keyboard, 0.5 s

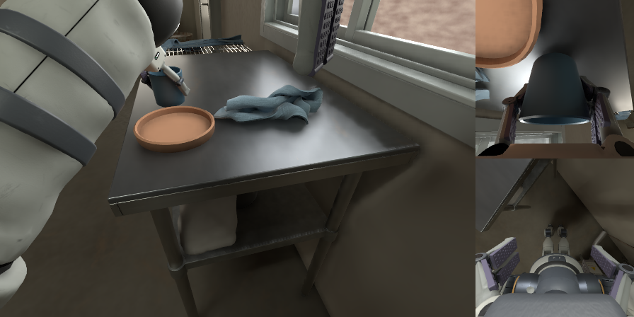R 104 40 113, 0 100 0, 86 0 -51, 120. L -178 215 595, 25 81 53, -90 -1 44, 77. Head 31 37. Camera 266, 0 61 80, 100 0 0

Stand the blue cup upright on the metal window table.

L> f6 x10
